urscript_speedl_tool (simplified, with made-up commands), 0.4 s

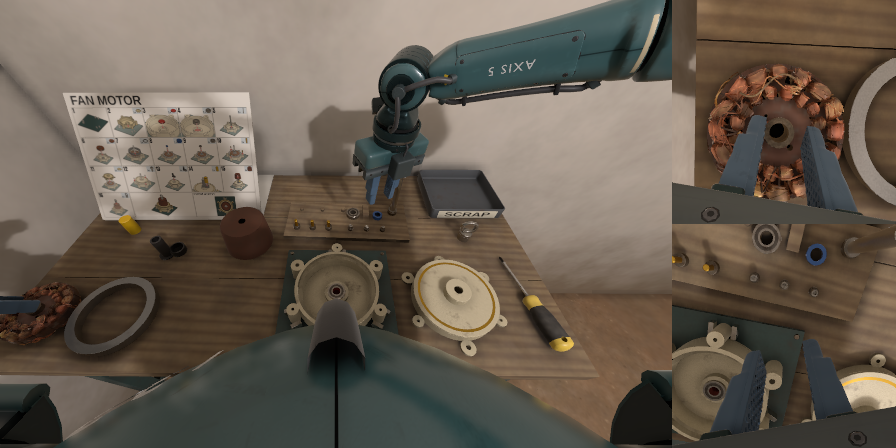R 85 324 363, -3 100 7, 91 0 40, 30. L -572 433 188, 10 91 41, 98 -2 -21, 28. Base. Head 0 49. Camera 491, 0 75 66, 100 0 0

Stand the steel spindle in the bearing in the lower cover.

right: speedl(in_tool([0.124, 0.180, -0.061, 0.00, 0.11, 0.00]), a=5)
right: rq_move(186)
left: speedl(in_tool([0.000, 0.000, 0.000, 0.00, 0.00, 0.00]), a=5)
left: rq_move(189)
set_base([0.000, 0.000, 0.000])
set_head([0.00, 0.00])
